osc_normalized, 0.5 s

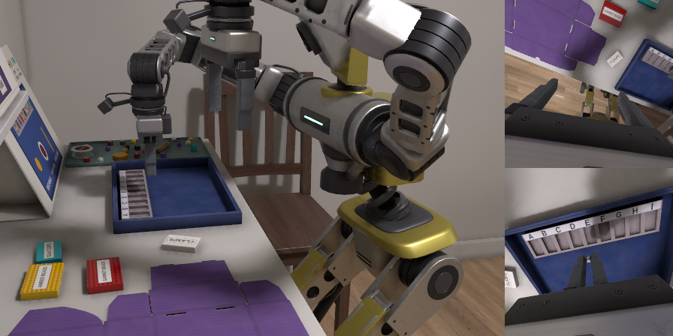R 417 -137 67, 0 -1 -100, -17 -98 1, 13. L 378 205 263, 0 0 -100, 0 -100 0, 110. Base. Camera 674 960 456, -39 -86 -33, -92 40 2

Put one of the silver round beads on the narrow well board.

[0.303, 0.554, -0.059, 0.000, 0.000, 0.000, 1.00, 0.000, 0.000, 0.000, 0.000, 0.000, 0.000, -1.00, 0.000, 0.000, 0.000]
